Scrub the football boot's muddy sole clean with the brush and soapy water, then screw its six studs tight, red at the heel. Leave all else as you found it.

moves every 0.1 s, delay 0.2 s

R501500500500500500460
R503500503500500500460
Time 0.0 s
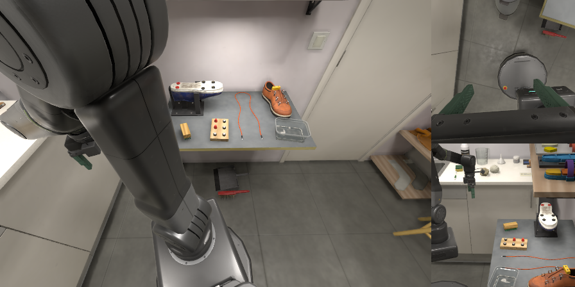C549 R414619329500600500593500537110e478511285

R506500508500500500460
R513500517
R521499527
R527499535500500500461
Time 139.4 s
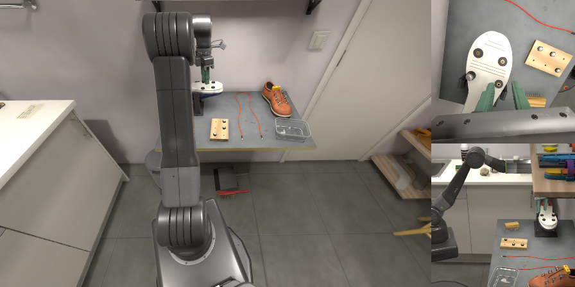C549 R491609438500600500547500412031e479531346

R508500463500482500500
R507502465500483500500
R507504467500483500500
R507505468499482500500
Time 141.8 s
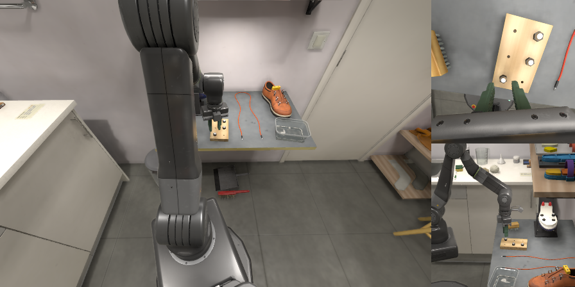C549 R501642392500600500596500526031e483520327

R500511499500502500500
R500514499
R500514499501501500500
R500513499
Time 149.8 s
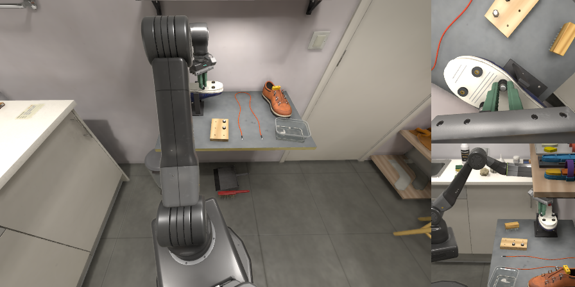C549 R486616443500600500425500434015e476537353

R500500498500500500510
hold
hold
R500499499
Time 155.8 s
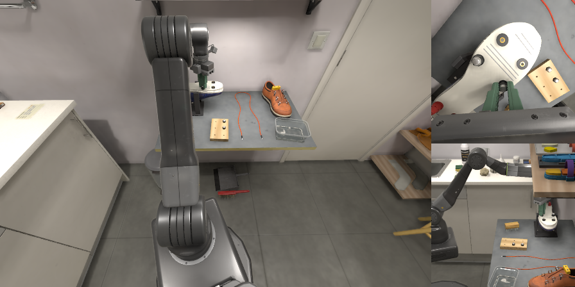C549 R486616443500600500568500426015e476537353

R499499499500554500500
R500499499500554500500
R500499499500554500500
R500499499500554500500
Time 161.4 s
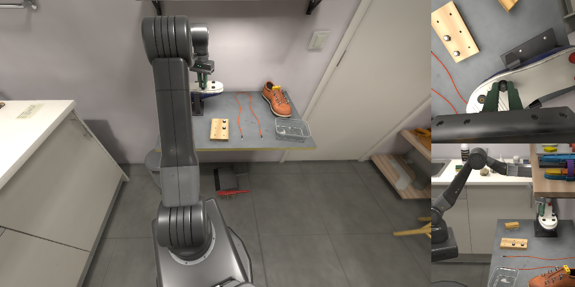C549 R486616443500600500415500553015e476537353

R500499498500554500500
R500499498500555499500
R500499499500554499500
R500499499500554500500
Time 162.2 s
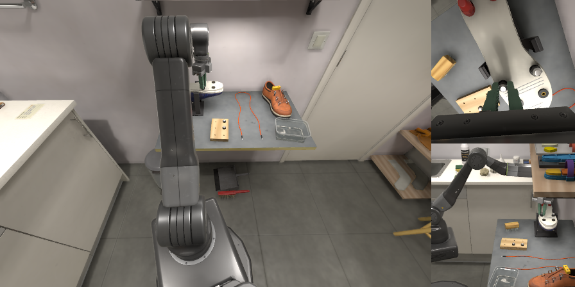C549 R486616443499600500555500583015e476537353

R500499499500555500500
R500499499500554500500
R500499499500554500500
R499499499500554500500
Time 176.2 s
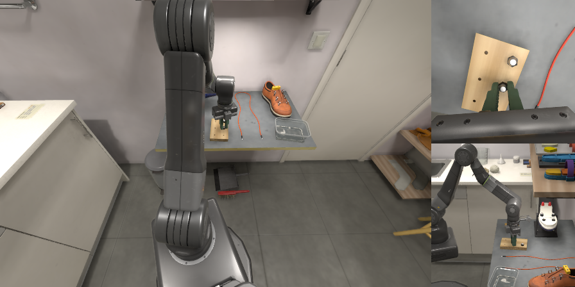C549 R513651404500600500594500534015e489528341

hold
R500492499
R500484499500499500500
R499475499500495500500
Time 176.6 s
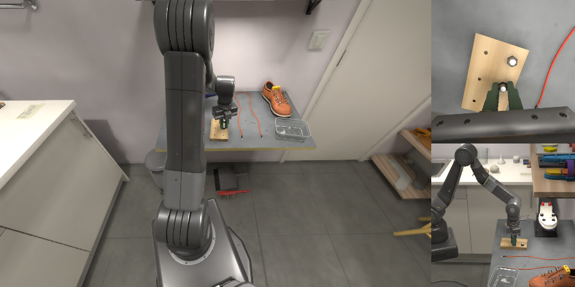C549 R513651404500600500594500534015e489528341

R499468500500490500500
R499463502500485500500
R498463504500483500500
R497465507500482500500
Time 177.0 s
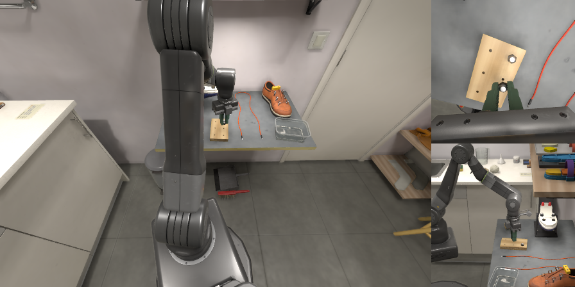C549 R513639404500600500590500543015e488524334

R497467510500481500500
R496470513500481500500
R495473516500482500500
R495477519500482500500
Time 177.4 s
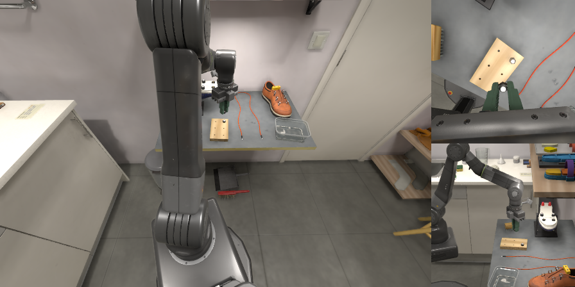C549 R512624408500600500575500566015e487522331

R494479521500481500500
R493481524500481500500
R493483526500482500500
R492487528500482500500
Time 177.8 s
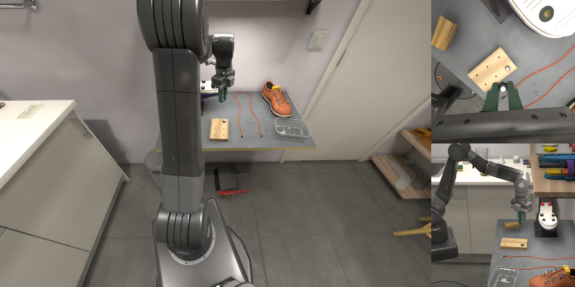C549 R509615417500600499553501585015e486524335

R491489531501481500500
R491492534501481500500
R491494535501482500500
R490496537500482500500
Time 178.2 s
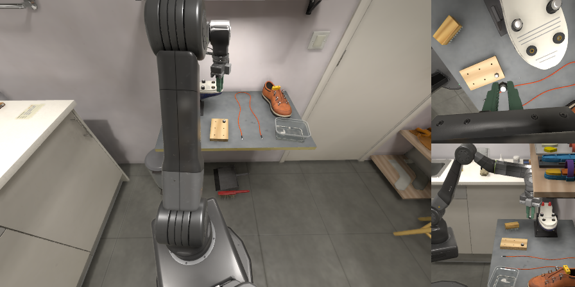C549 R506609430500600499528500596015e485530345

R489497539500482500500
R489499540501482500500
R490499538501483500500
R492499528501487500500
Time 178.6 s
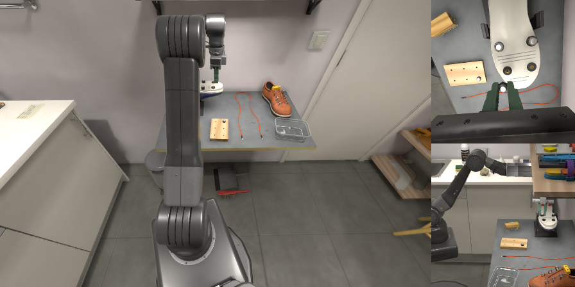C549 R502608447500600499501501600015e483542359

R495499518500491500500
R497498507
hold
R499499498501500500500
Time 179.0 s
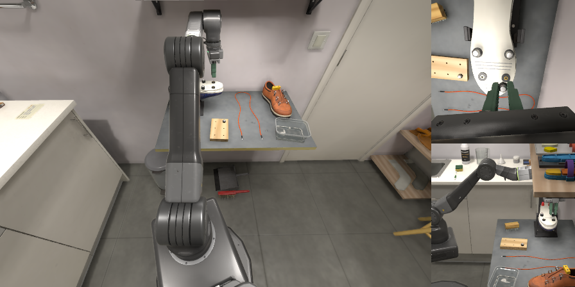C549 R499608458500600499483501599015e482552367

hold
R500499499
R500500499
R499503499
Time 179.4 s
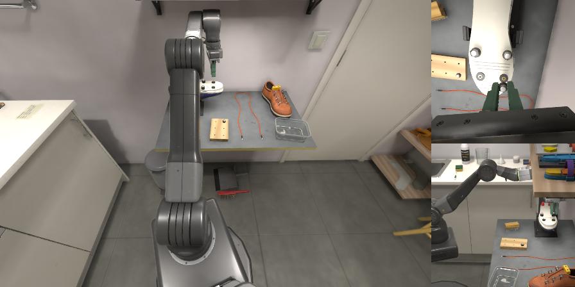C549 R499608458500600500483500599015e482552367

R499508499
R499512499
R499514499
R499511498
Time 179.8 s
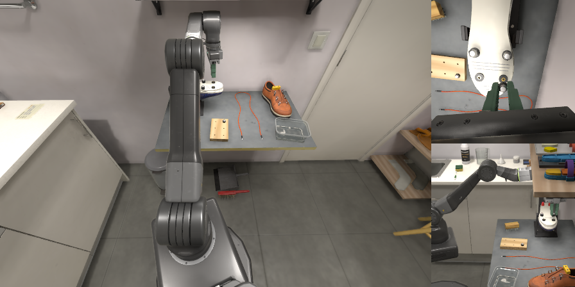C549 R499611459500600500483500599015e482552367

R500507498
R500504499
R500503499500504500500
R499501498500521500500
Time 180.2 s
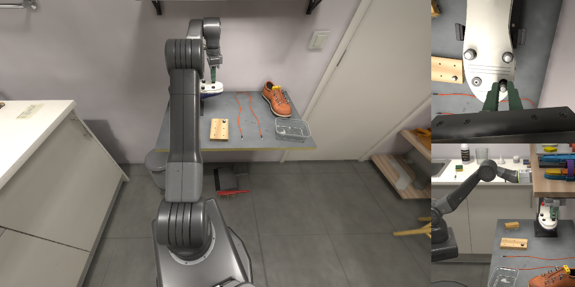C549 R499615458500600500483500599015e482552367

R500499498500540500500
R499499498500550500500
R499499498500552500500
R499499498500552500500
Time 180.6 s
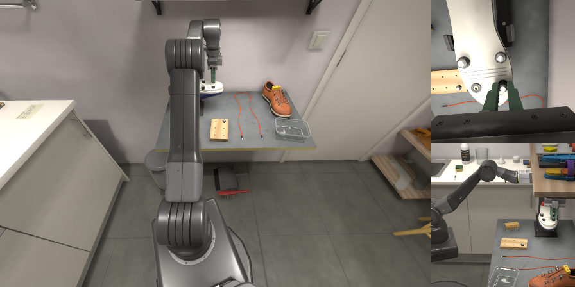C549 R499616459500600500523500597015e482552367

R500499498500552500500
R500499498500552500500
R500499498500552500500
R499499498500552500500
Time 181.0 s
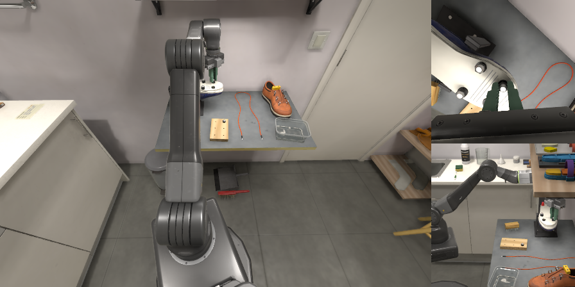C549 R499616459500600500584500554015e482552367

R499499498500552500500
R499499498500552500500
R499499498500552500500
R499499498500552500500
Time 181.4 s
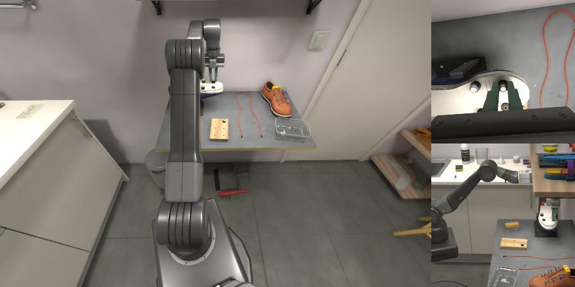C549 R499616459500600500598500480015e482552367

R499499498500552500500
R499499498500552500500
R499499498500552500500
R499499498500552500500
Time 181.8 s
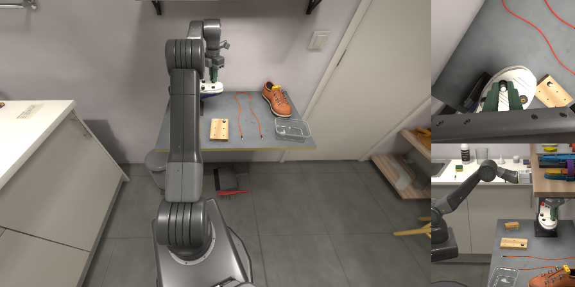C549 R499616459500600500556500417015e482552367

R499499498500552500500
R499499498500552500500
R499499498500552500500
R499499498500552500500
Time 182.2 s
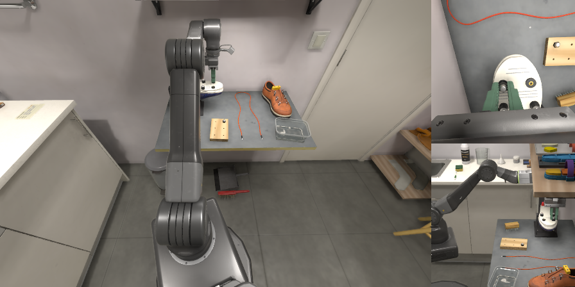C549 R499616458500600500482500402015e482552367

R499499498500548500500
R499499498500530500500
R499499498500511500500
R499499498500502500500
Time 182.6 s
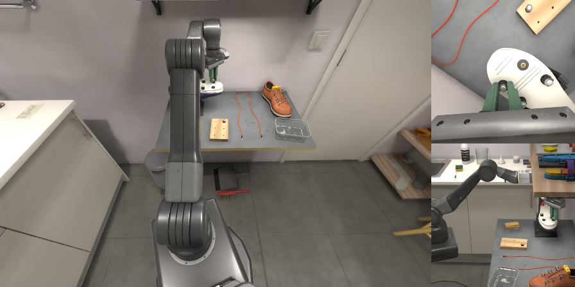C549 R499616458500600500422500437015e482552367

hold
R499499498500500500510
hold
hold
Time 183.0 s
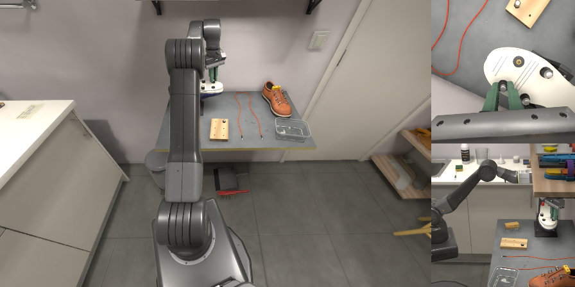C549 R499616458500600500419500441015e482552367

hold
hold
hold
R500499499500496500500
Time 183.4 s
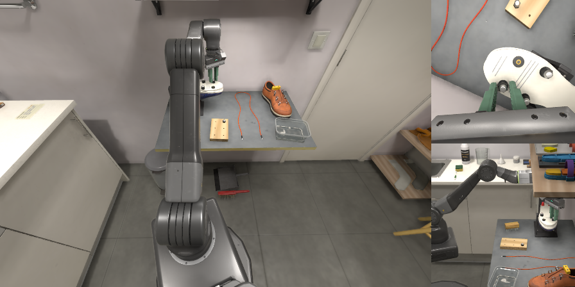C549 R499616458500600500419500441025e482552367

R500499499500477500500
R499499499500457500500
R499499499500448500500
R499499499500446500500
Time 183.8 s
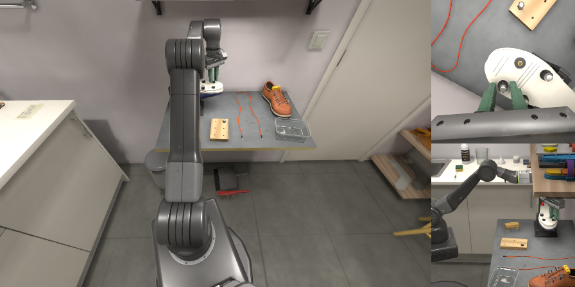C549 R499616458500600500435500424025e482552367

R500499499500446500500
R500499498500446500500
R499499498500446500500
R499498499500445500500
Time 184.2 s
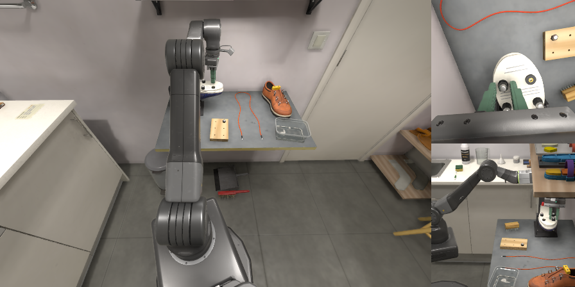C549 R499616459500600500509500400025e482552367

R499499499500445500500
R500499499500446500500
R500499498500446500500
R499499498500446500500
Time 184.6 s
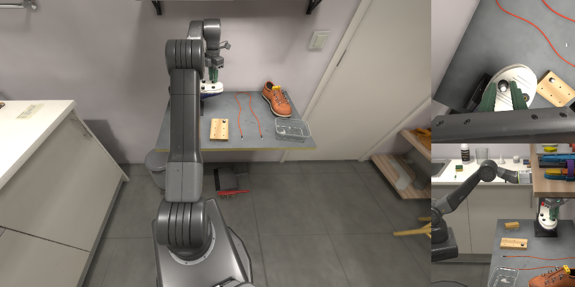C549 R499616459500600500578500438025e482552368

R499499498500446500500
R499499499500446500500
R500499499500446500500
R500499499500446500500
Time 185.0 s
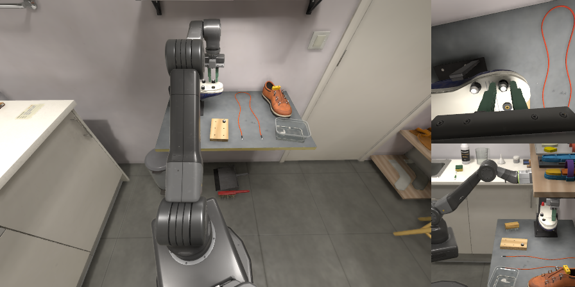C549 R499616458500600500599500513025e482552367

R500498498500446500500
R499499498500446500500
R499499499500445500500
R499499499500445500500
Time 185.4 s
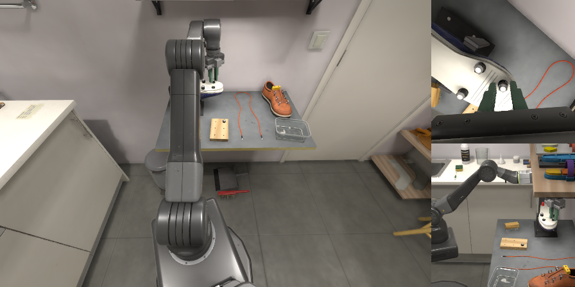C549 R499616458500600499560500580025e482552367

R499499499500446500500
R499499498500446500500
R500499499500446500500
R500498499501446500500
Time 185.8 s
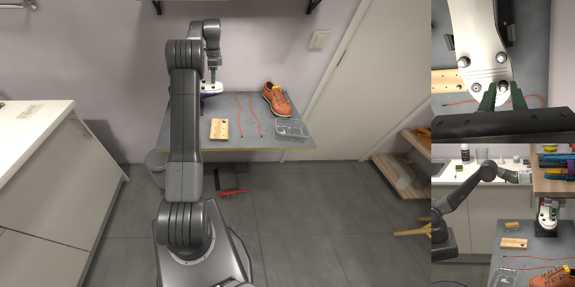C549 R499616458500600499483501599025e482552368

R500499499500446500500
R499499498500449500500
R499500499500468500500
hold
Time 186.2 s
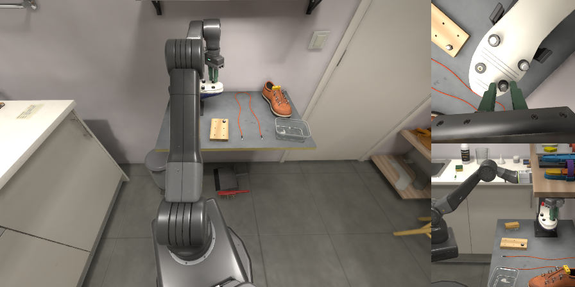C549 R499616458501600500418501557025e482552367

R500499498500498500500
R500499498500500500475
hold
hold
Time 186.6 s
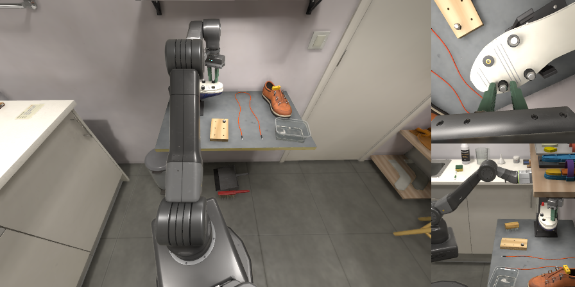C549 R499616458500600500408501539025e482552367

R499499499
hold
hold
R500499499500504500500
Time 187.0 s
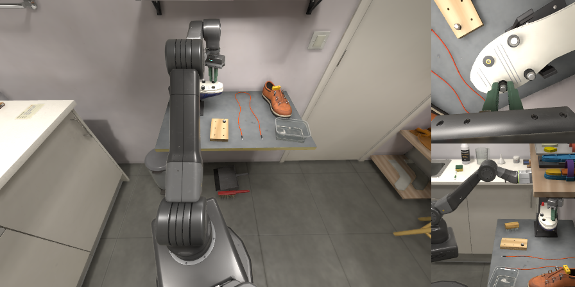C549 R499616458500600500408500540015e482552367

R500499499500522500500
R500499499500542500500
R500499499500552500500
R500499498500554500500
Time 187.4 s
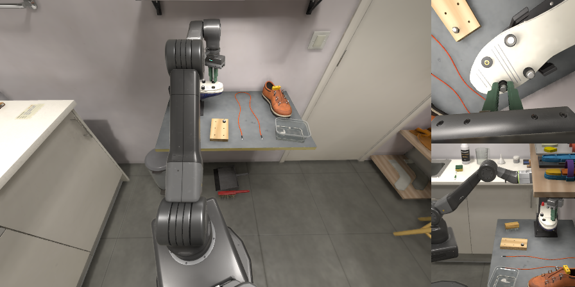C549 R499616459500600500419500559015e482552368

R500499498500554500500
R500499498500554500500
R500499498500555500500
R500499498500555500500
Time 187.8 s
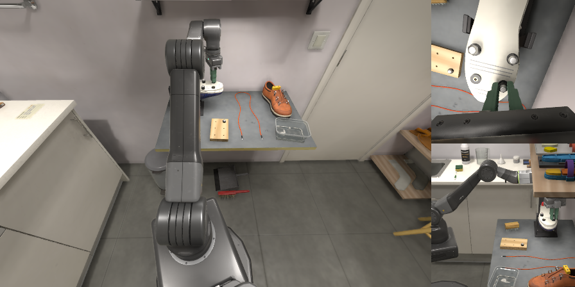C549 R499616459500600500486500599015e482552367

R500499498500554500500
R500499498500554500500
R500499498500554500500
R500499498500554500500
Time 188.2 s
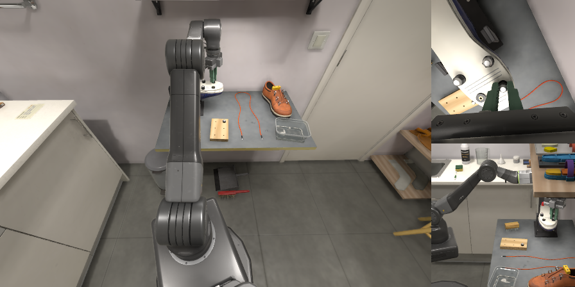C549 R499616459500600500562500578015e482552367

R500499498500554500500
R500499498500555500500
R499499498500555500500
R499499498500554500500
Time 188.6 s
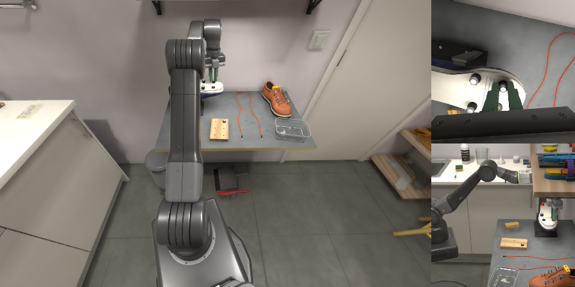C549 R499616459499600500600501510015e482552367

R499499498500554500500
R499499498500554500500
R499499498500554500500
R499499498500554500500
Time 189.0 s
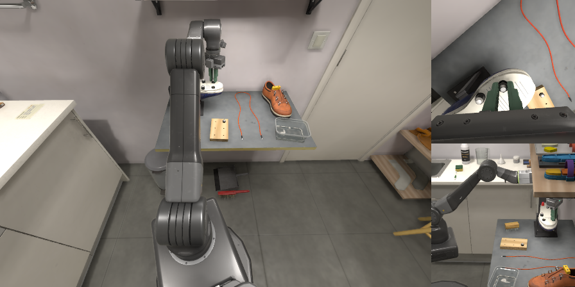C549 R499616459500600500576500435015e482552367

R499499498500554500500
R499499498500554500500
R499499498500554500500
R499499498500555500500
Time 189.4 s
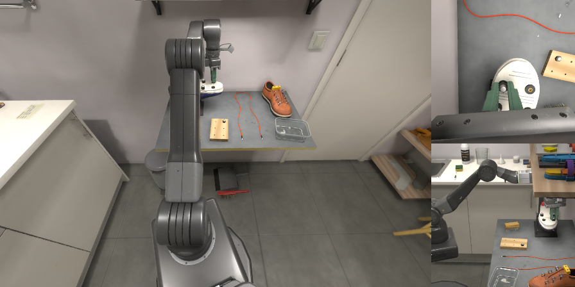C549 R499616459500600500506500400015e482552367

R499499498500555500500
R499499498500550500500
R499499499500532500500
hold
